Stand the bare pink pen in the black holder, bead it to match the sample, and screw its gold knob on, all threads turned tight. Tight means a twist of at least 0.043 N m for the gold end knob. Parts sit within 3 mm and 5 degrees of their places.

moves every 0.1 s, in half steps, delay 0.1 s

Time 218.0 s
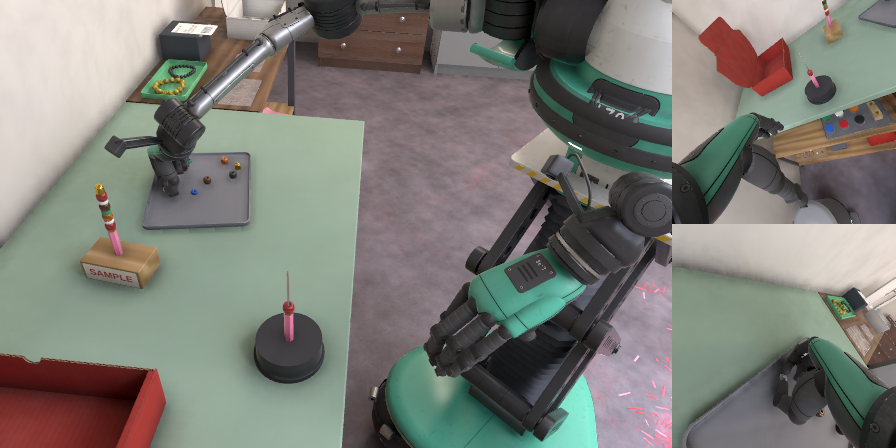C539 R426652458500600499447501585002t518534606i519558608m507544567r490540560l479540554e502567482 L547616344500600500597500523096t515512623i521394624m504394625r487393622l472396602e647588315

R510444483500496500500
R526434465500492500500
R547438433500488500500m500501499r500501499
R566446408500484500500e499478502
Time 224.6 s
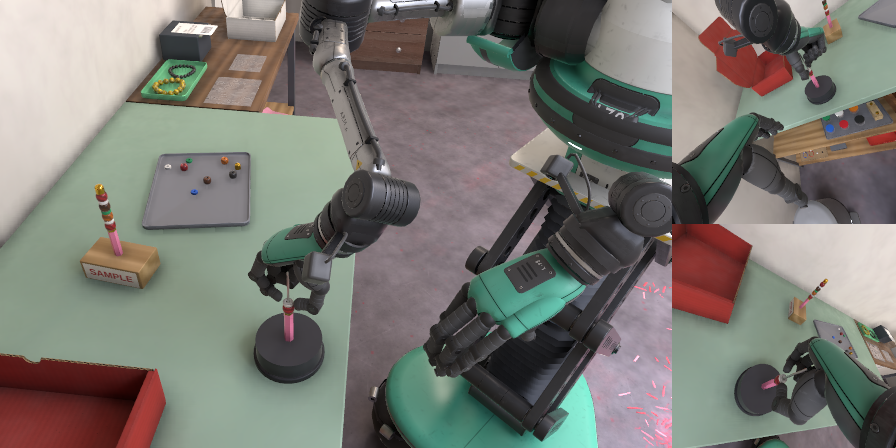C539 R491627365500600495412502547009t517529607i518563608m507544569r490541561l478540555e503556437 L547616344500600500597500523096t515512623i521394624m504394625r487393622l472396602e647587314

Rr500500502l500499502
R506498509r500500502l500500502
R514496523t500501500
R521494542
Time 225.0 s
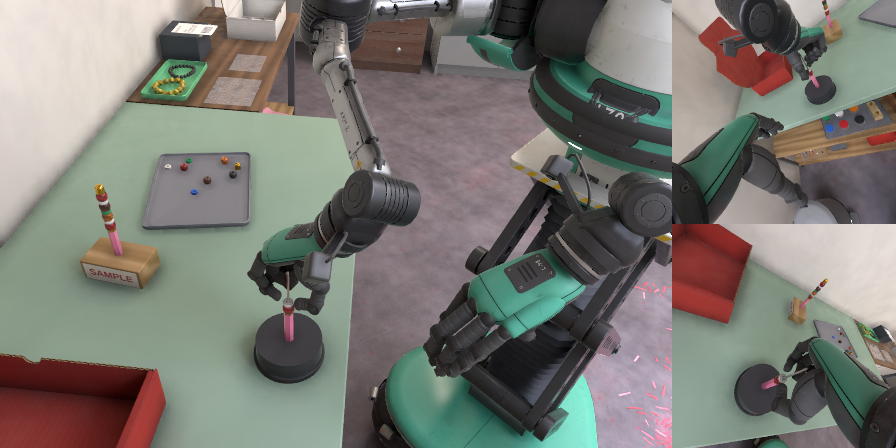C539 R491627365500600495412502547010t517529607i518564608m507544574r491540565l479539559e503556437 L547616343500600500597500523096t515512623i521394624m504394625r487393622l472396602e647587314

R524492558
R510496576500492500500
R484502596502484500500e484488603
R462510612502476500500e490490628
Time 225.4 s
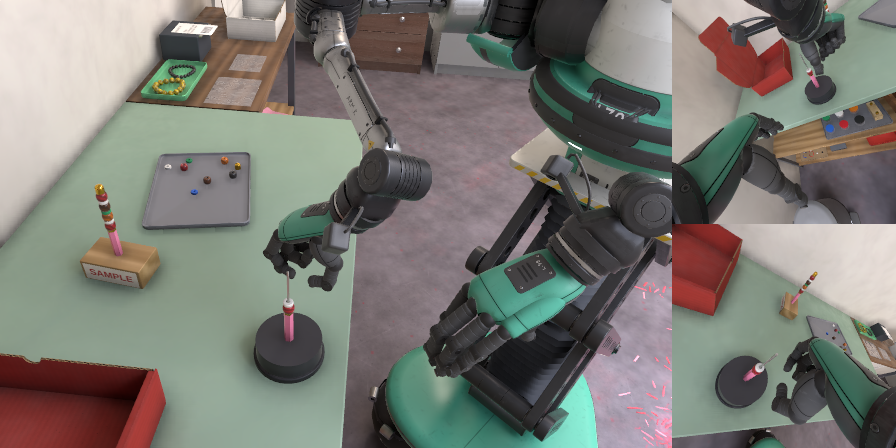C539 R495626376500600495411502545009t517530607i518564608m507544574r491540565l479539559e500555447 L547616343500600501597500523096t515512623i521394624m504394625r487393622l472396602e647587314

R451514621502472500500e502496644
R448514624502470500500e517504654
R447514622502470501500e534510654
R447514622502470501500e552516654
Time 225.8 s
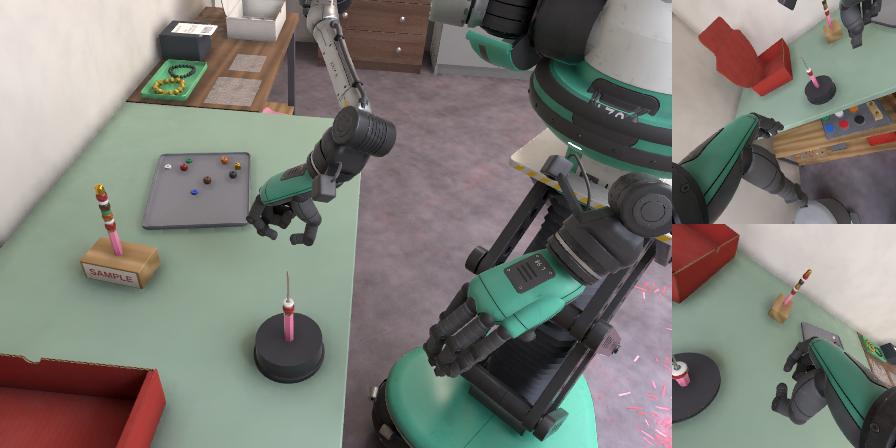C539 R486628400501600496404502528009t517530607i518564608m507544574r491540565l479539559e500554475 L547616344500600501597500523096t515512623i521394624m504394625r487393622l472396602e647587314

R445514622502470501500
R445514622502472500500
R445514622500472502500
R445514622500470502500
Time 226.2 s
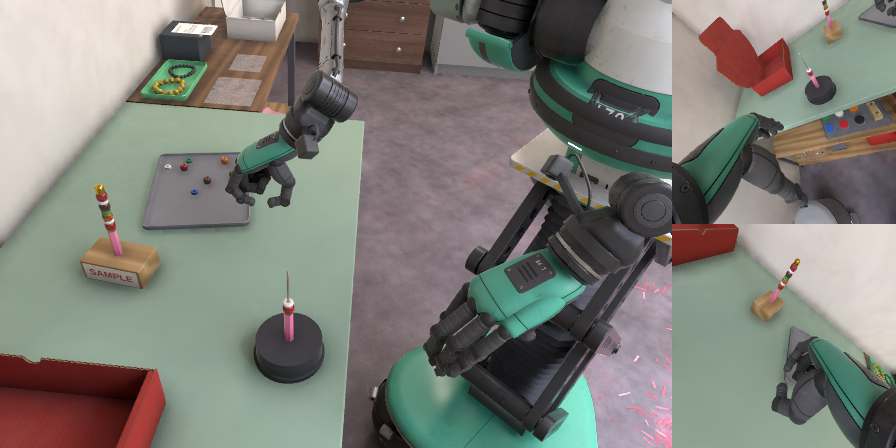C539 R475631424501600497400501507009t517530607i518564608m507544574r491540565l479539559e513559505 L547616344500600500597500523096t515512623i521394624m504394625r487393622l472396602e647587314

R446516624500470502500
R446514624502470501500
R446514624502470501500e580510548
R445514622502470501500e562508536
